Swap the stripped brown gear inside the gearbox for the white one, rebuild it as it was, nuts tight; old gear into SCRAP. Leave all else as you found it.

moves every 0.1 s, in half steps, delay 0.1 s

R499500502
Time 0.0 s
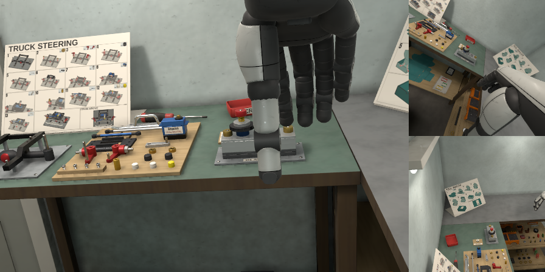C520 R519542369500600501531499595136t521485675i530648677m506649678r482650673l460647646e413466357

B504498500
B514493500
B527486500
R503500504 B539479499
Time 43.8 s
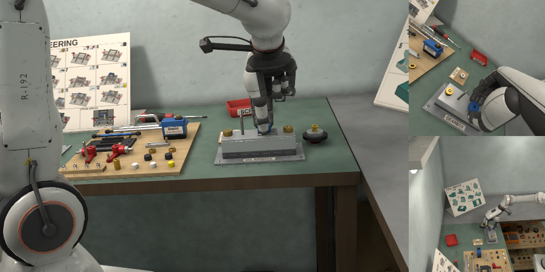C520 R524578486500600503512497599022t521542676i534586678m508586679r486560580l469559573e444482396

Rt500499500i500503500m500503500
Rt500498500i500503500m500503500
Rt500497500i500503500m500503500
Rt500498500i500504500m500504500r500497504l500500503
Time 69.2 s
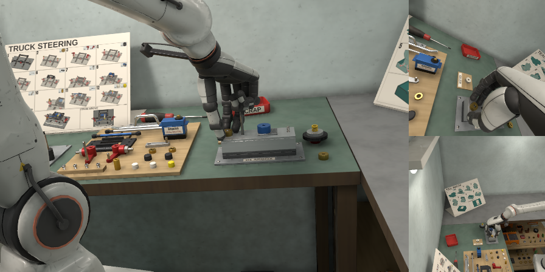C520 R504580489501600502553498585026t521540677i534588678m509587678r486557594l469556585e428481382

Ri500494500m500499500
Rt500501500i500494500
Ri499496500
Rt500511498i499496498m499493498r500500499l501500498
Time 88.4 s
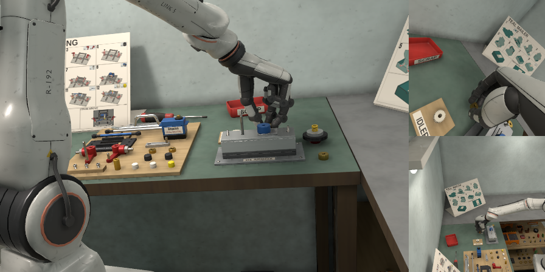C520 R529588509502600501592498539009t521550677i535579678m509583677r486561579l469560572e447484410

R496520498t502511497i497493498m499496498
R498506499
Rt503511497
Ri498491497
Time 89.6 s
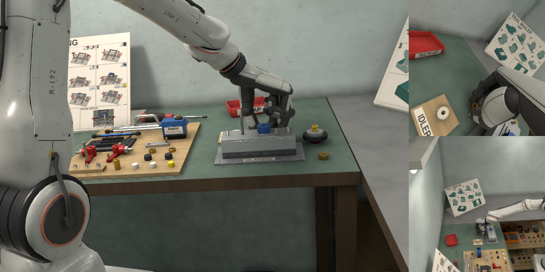C520 R529593509502600501592498539014t520548677i534582679m508586678r486561579l469560572e448485412

Rt501485499i500515499m500513500r500497509l501497508
R498486499t501479499i500516499m500516500r500499507l501498505
R498466499t501480499i500515499m500516500r500499504l502497505
R501448498t500488500i500513499m500513500r500500503l501498504
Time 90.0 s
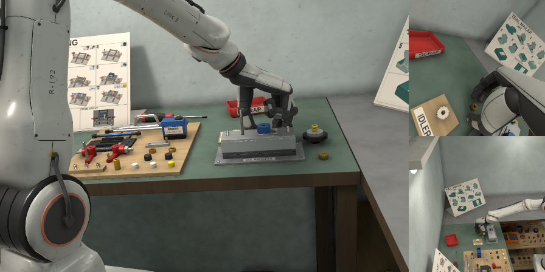C520 R528592509502600501592498539045t521533676i534598678m508600678r486559586l469557578e448485412

R501440498t500496501i500508500m500506500l501498504
R499438497m500501500r500500503
R498436499r500500503l500500502
R496438494500492500500t500501500r500500503l500501502
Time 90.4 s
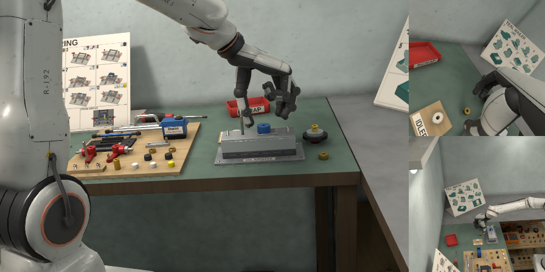C520 R528580509502600501592497539068t521521677i534611678m509612678r486558590l470554582e446483408

R492446485500478500500r500499502
R486456475500468500500r500499502
R482470469499462502500
R481480468499458502500
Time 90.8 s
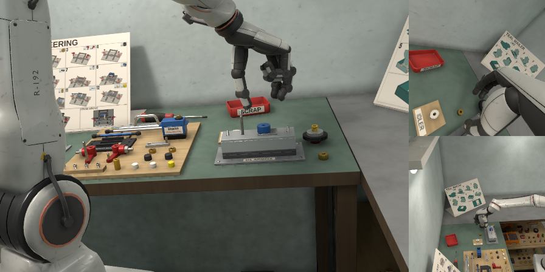C520 R527568506503600501586497552067t521522677i534611678m509611678r486557593l470555584e442482401

R482484469500456500500
R482486469502458501500
R483486467501458503500
R482484469499458502500
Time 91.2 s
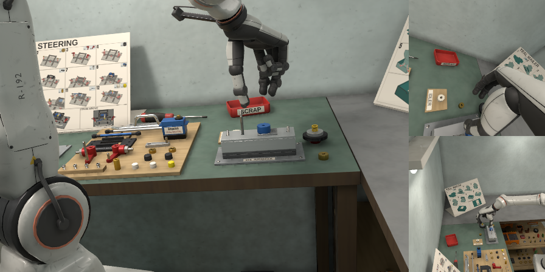C520 R522564500502600502564497577067t521522677i534611678m509611678r486557594l470555584e437481393

R482486469499458502500
R481486468501456503500
R478488464500450504500
R480502469498456504500
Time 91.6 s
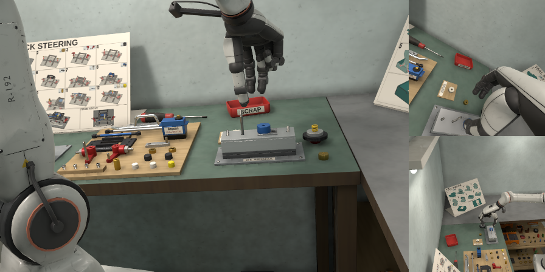C520 R518561493502600503536497593067t521522677i534611678m509611678r486557594l470555584e435481390

R488528480498472504500
R494552490498486504500
R498566495
R499570497
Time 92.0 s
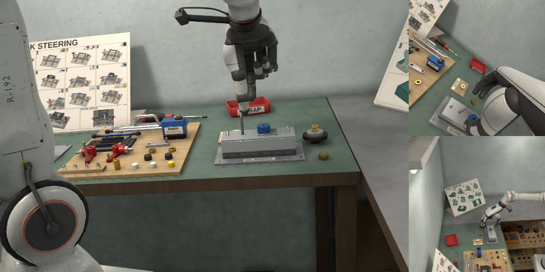C520 R515566489501600502513497599067t521522677i534611678m509611678r486557594l470555584e436481391

R499570497
R498564499
R498548499
R498532499
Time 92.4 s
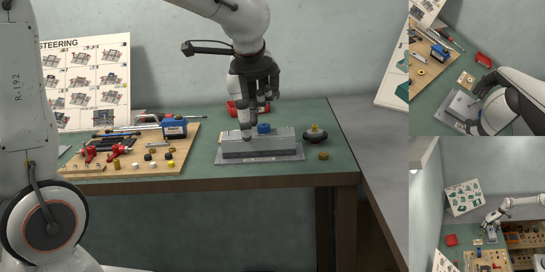C520 R516581488500600502513498599067t521522677i534611678m509611678r486557594l470555584e440481394

hold
R499502497
R499498497
hold
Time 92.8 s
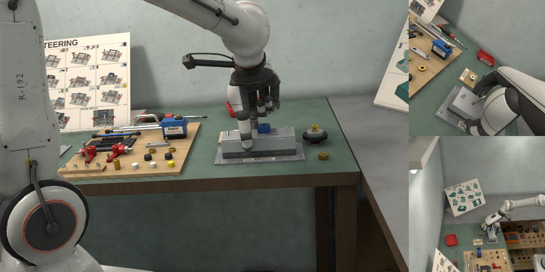C520 R515585488500600502513498599067t521522677i534611678m509611678r486557594l470555584e441481395

Rt500505500i500495500m500495500
hold
Rt500505500i500495500m500495500
Rt500504500i500494500m500495500
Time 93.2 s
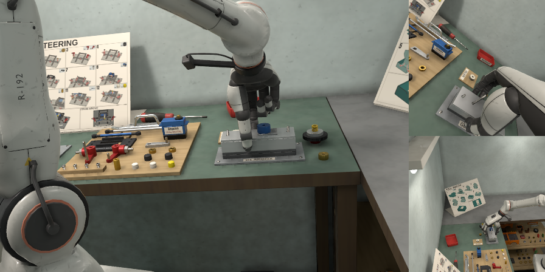C520 R515585488500600502513498599059t521526677i534606678m508607678r486557594l470555584e441481395

Rt500499500i500494500
Rt500500499i500499500m501500500
Rt501513498i499495499m500496499r500500498l500501499
Rt502526495i498489498m500490497r500500496l501501497
Rt503536491i498483496m499484495r500500496l501501496
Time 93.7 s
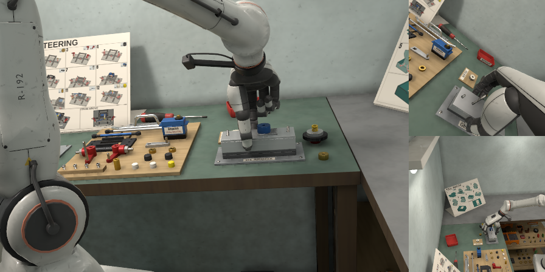C520 R515585488500600502513498599054t521527676i534603678m509604678r486557593l470555584e441481395

Rr500500496l501501496
Rt503535491i498481496m499483495r500500496l501501497
Rr500500496l501501497
Rm500483495r499501496l500501497
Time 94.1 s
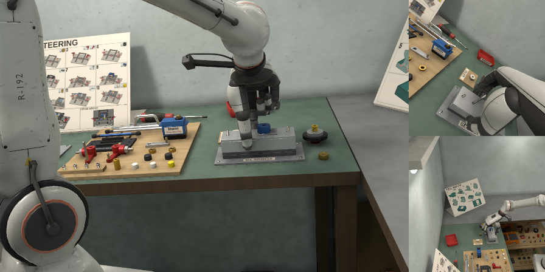C520 R515585488500600502513498599051t522530676i534603678m508603678r486557588l470557579e441481395

Rr499501496l500501497
Rr500501496l500501497
R500494500
R500484500t502535491r500501497l500501497
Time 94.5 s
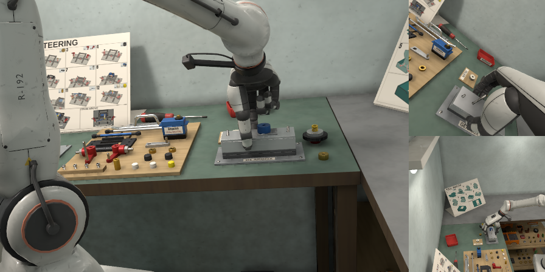C520 R515585488500600502513498599051t522530676i533602678m509603678r486558583l469558575e441481395

R498474499
R498464499r499502499
R500456500
R500448500
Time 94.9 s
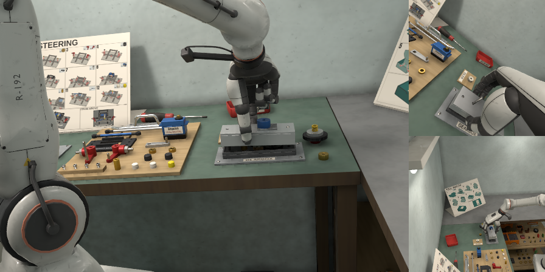C520 R515582488500600502513498599051t521529676i533602678m509603678r486559580l469559572e440481394

R500440500
R498436499
R500440500
R500448500
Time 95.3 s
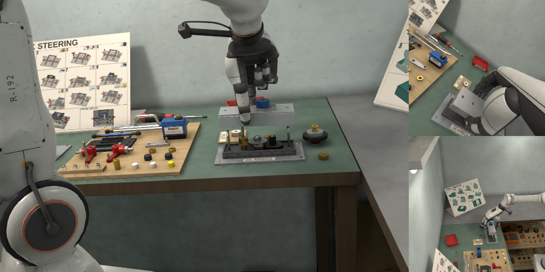C520 R515569488500600502513498599051t521529676i534602678m509603678r486560580l469560572e437481392

R501464498
R501482498
hold
R498498499
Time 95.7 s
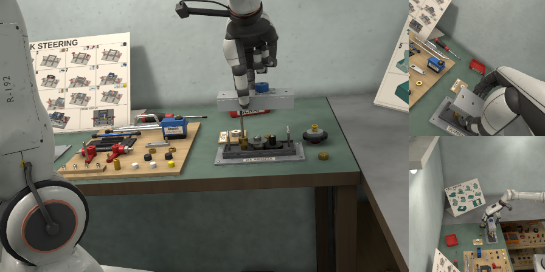C520 R515561488500600502513498599051t521529676i534602678m509603678r486560580l469560572e436481391

hold
R498492499501500498500
R500482500
R501474503500500496500
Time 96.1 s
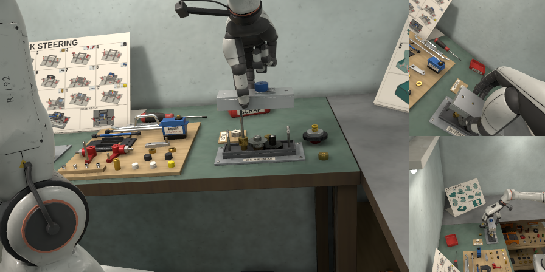C520 R515560488500600502513497599051t521529676i534602678m509603678r486560580l469560572e436481391

R504472506498500495500
R508482515500500496500
R517504529
R526528542
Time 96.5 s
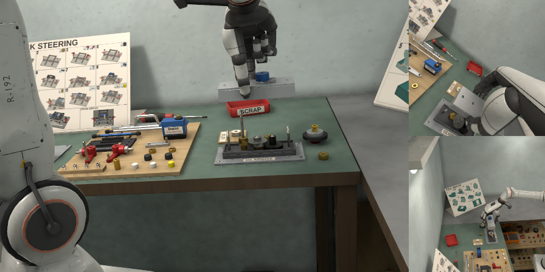C520 R517556491503600502513497599051t521529676i534602678m509603678r486560580l469560572e436481391

R535546554
R540554563
R542556568501500498500
R543558569
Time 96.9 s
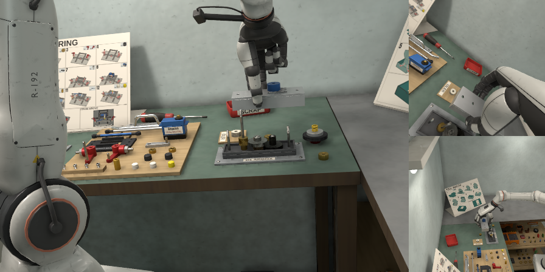C520 R525567504503600501512498599051t521529676i534602678m509603678r486560580l469560572e447482400

R545558570
R542558567
R536554557
R526548542
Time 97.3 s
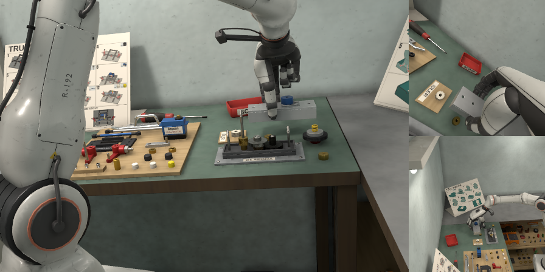C520 R534580519503600501512499599051t521529676i534602678m509603678r486560580l469560572e460489414

R513538522
R505528507t504535491r500501499
R502522501
R501514498
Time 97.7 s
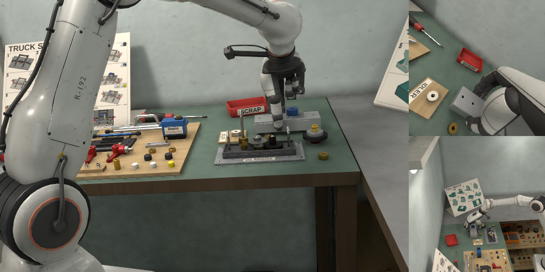C520 R537589524503600501512498599051t521529676i534602678m509602678r486561580l469560572e466493420

R499504497
hold
hold
R498498499t503529494i499486497m499487496
Rt501511498i500495499m500495498
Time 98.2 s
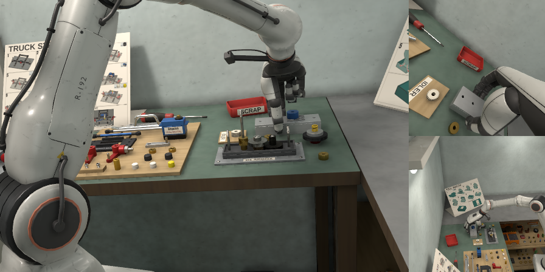C520 R537591524504600502513498599051t521529676i534602678m509603678r486561579l469560572e466493421

Rt500499500i500501500m500501500
Rt500499500m500501500
Rt500498500i500501500m500501500
Rt500498500i500502500m500502500
R499496497t500496500i500505500m500505500r500499501l500499501
R498492499t500495500i500506500m500506500r500500505l501498505
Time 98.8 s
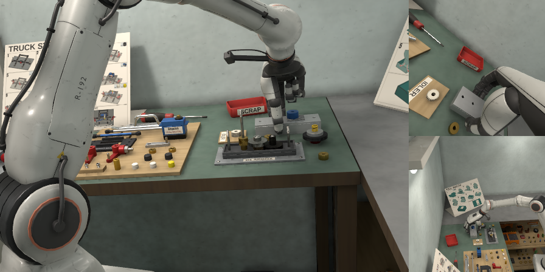C520 R537591524504600502512498599057t521526677i534605678m509605678r486561579l469560572e466493421

R498476499t500497500m500504500r500498505l500498504
R499460497501500503500r500498509l501498507
R500448496500500504500
R498444490500500504500r500501505l500500504
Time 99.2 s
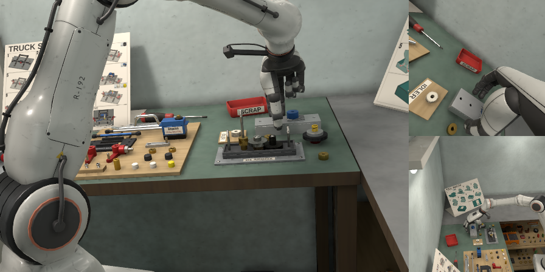C520 R537586524503600502513497599067t521522677i534611678m509611678r486558586l469557577e465492420

R488458476r500500503l500500502
R478474455501500503500l500500502
R466488431r500499502l501500502
R458496411r500499502l501500502
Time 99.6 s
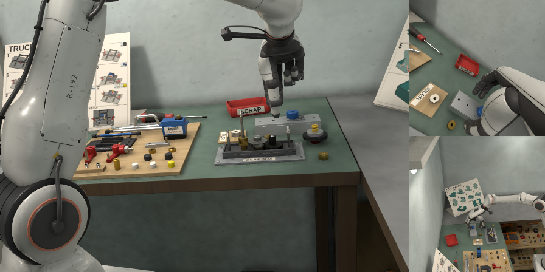C520 R536578520501600502513497599067t521522677i534611678m509611678r486558592l469556582e462489415

R452500401
R452502401l501499501
R459504414
R465510428
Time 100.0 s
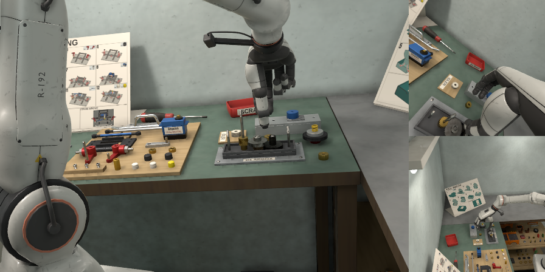C520 R527577501501600504513496599067t521522677i534611678m509611678r486557594l470556584e449483401

R478526455
R489540477
R496542491
R499534497
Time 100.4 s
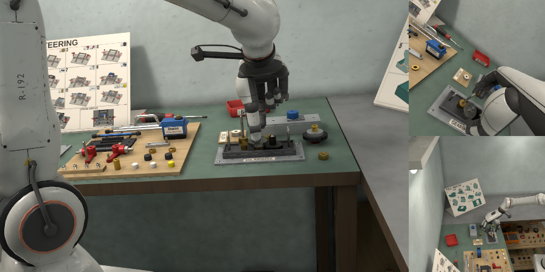C520 R520582488501600504513496599067t521522677i534611678m509611678r486557594l470555584e443481396

R500516500
R498504499
hold
hold
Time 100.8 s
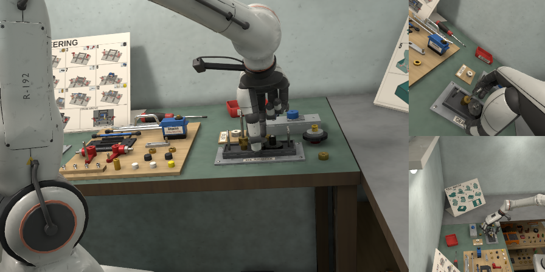C520 R520587487500600503513497599067t521522677i534611678m509611678r486557594l470555584e445482397

Rt500503500i500497500m500497500
Rt500505500i500494500m500495500
Rt500505500m500495500
Rt500504500i500494500m500495500
Rt500504500i500494500m500495500
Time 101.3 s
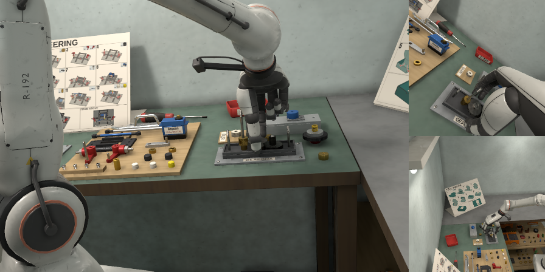C520 R520587487500600503513497599058t521526677i534605678m509606678r486557594l470555584e445482397

Rt500504500i500494500m500495500
Rt500504500i500494500m500495500
Rt500504500i500494500m500495500
Rt500504500i500494500m500495500
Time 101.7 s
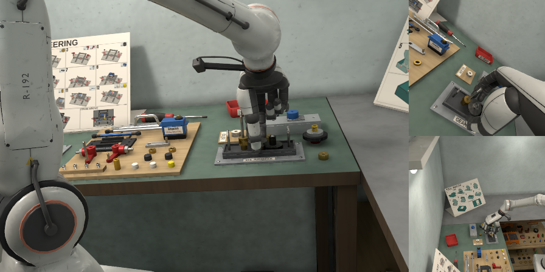C520 R520587487500600503513497599046t522531677i534598678m509600678r486557594l470555584e445482397

Rt500505500i500494500m500495500
Rt500505500i500494500m500494500
Rt500505500i500499500m500500499
Rt500503499i499496499m500498499
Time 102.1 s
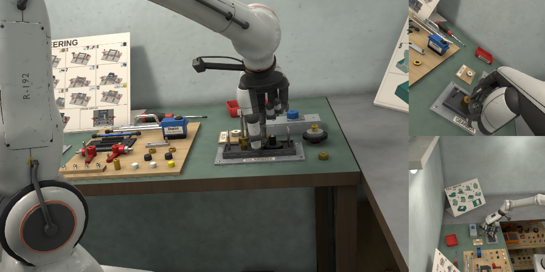C520 R520587487500600503513497599037t522535677i534592679m509595678r486557594l470555584e445482397

Rt500508498i499494498m500495498r500501497l500501498
Rt501513496i498491497m500492497r500500496l501500496
Rt501514496i498490497m499492497r500500496l501500496
Rt501514497r500500496l501501496
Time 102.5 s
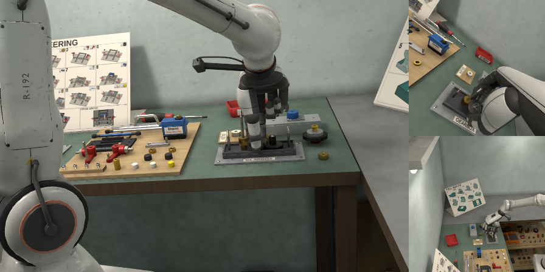C520 R520587487500600503513497599034t522537676i534591678m509594678r486557591l470556581e445482397

Rr500500496l501501496
Rm500493498r500500496l500501497
Rr499501496l500500497
Rr499501496l500501497
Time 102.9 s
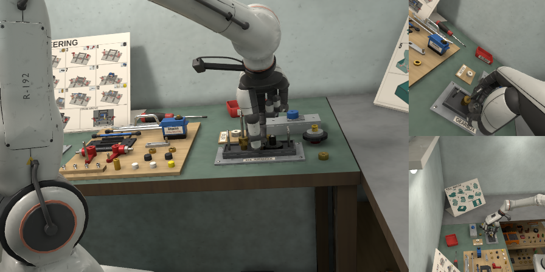C520 R520587487500600503513497599033t522537676i534591678m508594678r486557586l470557577e445482397

hold
R501488498r500501497l500501498
R501474498
R501456498r500502498l500501498
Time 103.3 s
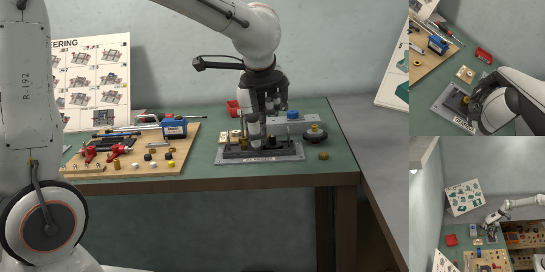C520 R520586487500600503513497599033t522537676i534591678m508594678r486558582l469558574e444482397

R505446496
R521456490
R540474482r499502499
R567490469
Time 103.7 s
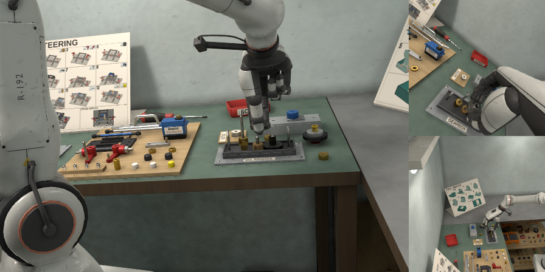C520 R523576486501600503513497599033t522537676i534591678m508593678r486560580l469559572e442481395

R589496462
R601500457
R596500457
R579504464
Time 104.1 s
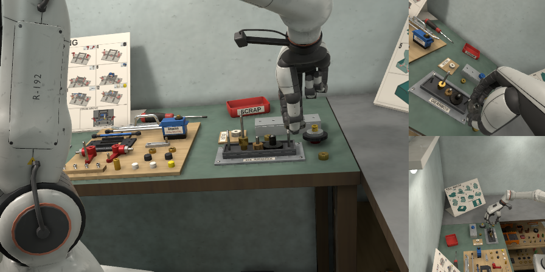C520 R543576478500600503512497599033t521537676i534590678m508593678r485561580l469559572e453483399

R557512475
R532532485
R512548495
R501552498
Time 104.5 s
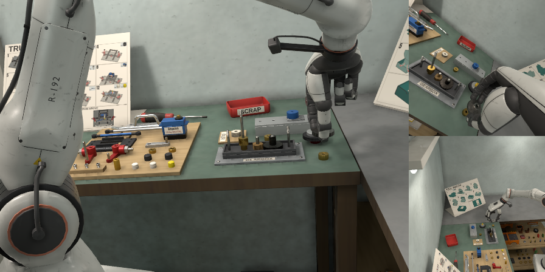C520 R554581473500600503512497599033t521537676i534590678m508593678r485561580l469559572e463487401

R498546499
R496532498
R496522500
hold
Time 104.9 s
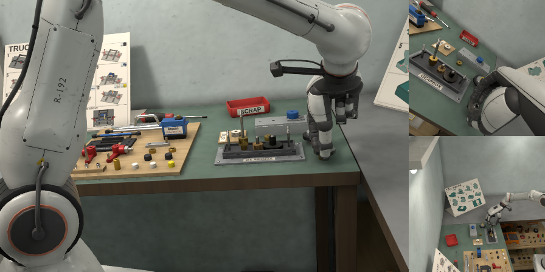C520 R554590473500600503513497599033t521537676i534590678m508593678r485561580l469559572e466488402

hold
R498500499
hold
Rt500511498i499494499m500495499
Rt500504499i500498499m500498499
R498498499t500499500i500501500m500501500
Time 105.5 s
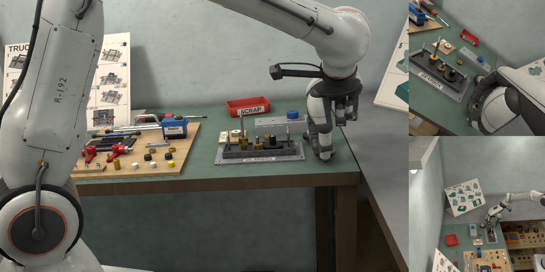C520 R554591473500600503513497599034t521537676i534591678m508593678r485561580l469559572e467488402

Rt500499500i500501500m500501500
Rt500498500i500502500m500502500
R498496499t500498500i500502500m500502500
Rt500495500i500507500m500506500r500499502l500499502
Rt500494500i500510500m500507500r500500505
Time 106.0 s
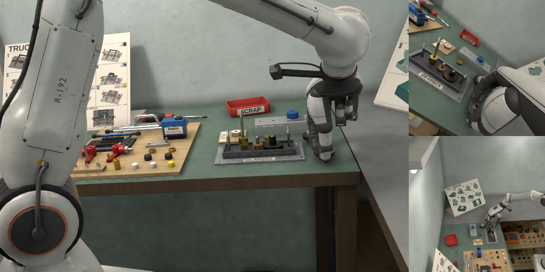C520 R554591473500600503513497599039t521534676i534593678m508596678r485561580l469559572e467488402

R498494499t500497500r500498505l501497507
R498478499r501495506l501499505
R498462499r500497506l502497505
R500456500r500498505l501498504
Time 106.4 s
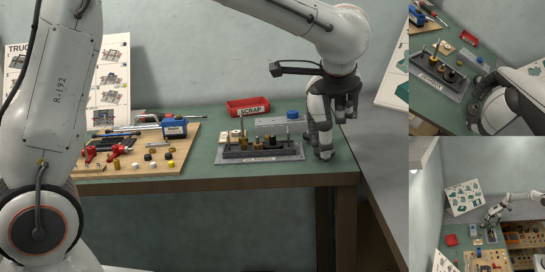C520 R554589473500600503513497599052t521529676i534603678m509603678r486558586l469556578e466488402

R500460500l501499504
R498476499r500500503
Rr500501502l500501502
Rr500501502l500501502
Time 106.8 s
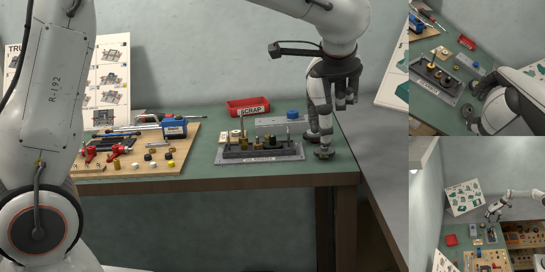C520 R554581473500600503513497599052t521530676i534603678m509603678r486556592l470555583e464487401

hold
hold
Rt501495501i499507501m500494497
Rt500482503i496521503m499476482
Rt500468502i492533501m499463456
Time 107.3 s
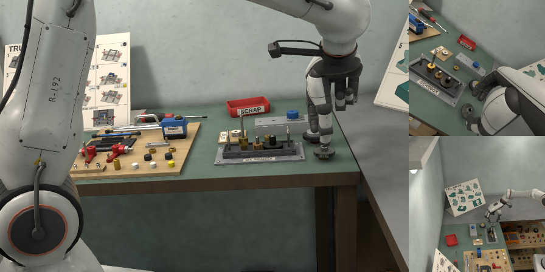C520 R554581473500600503513497599053t521528677i534605679m508601677r486557594l470556585e464487401

Rt500464498i490530498m500469445
Rt500475496i492521495m502486457
Rt500487497m501497478
Rm501499491
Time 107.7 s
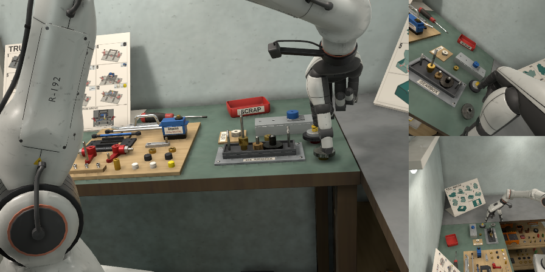C520 R554581473500600503513497599092t521489676i523643678m508561617r486557594l470556585e464487401

Rm500501494
R498496499t500502501i499497501
R490490502t500508502i500491501
R483484507t500513501i500488500
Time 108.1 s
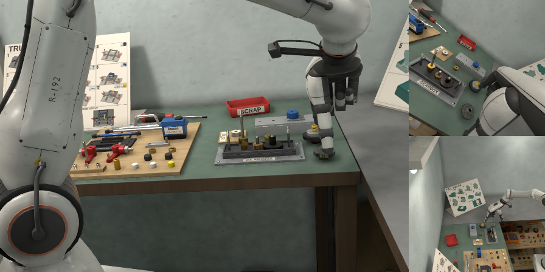C520 R554581473500600503513497599097t521485675i521645677m509562606r486557594l470556585e464487401

R475486510t500513500i500492499
R472492511t500509500i500496498
R471498512i500494499
R470500514t500503499i500488500
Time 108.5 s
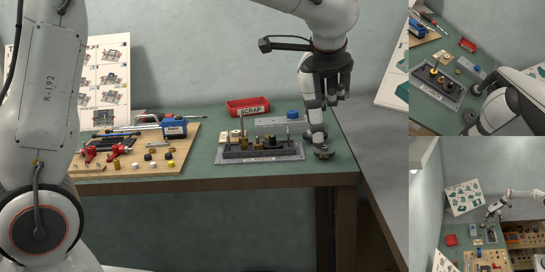C520 R550579475500600503513497599074t521501678i521631678m509562606r486557594l470556585e460485400

R469500511t500509500i500488500
R469502511t500511500i500487498
R471500512t500510499i500488490
R471500512t500510500i501488483
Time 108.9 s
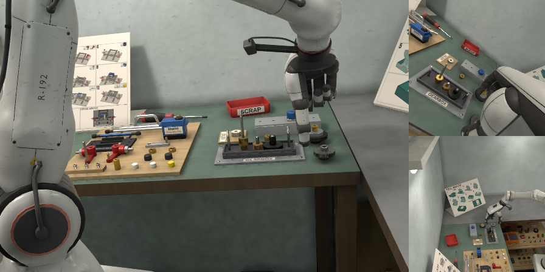C520 R543579478500600503513497599058t521509677i521616677m509562606r486557594l470556585e456484400

R469498511t500509498i502489483
R469500511t500510492i502490490
R472500511t501511482i502490496
R472500511t501510481
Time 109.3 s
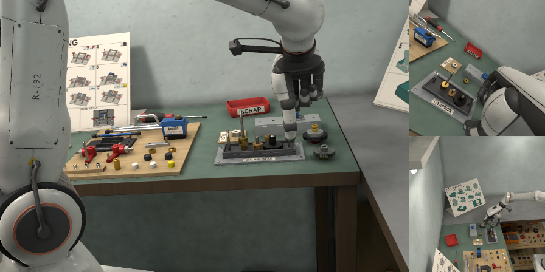C520 R537580481500600503513497599037t522522674i523599657m509562606r486557594l470556585e452483399

R471498512t502510487
R469500511t502510495i500498500
R469500511t501508499
R471500512t499495503
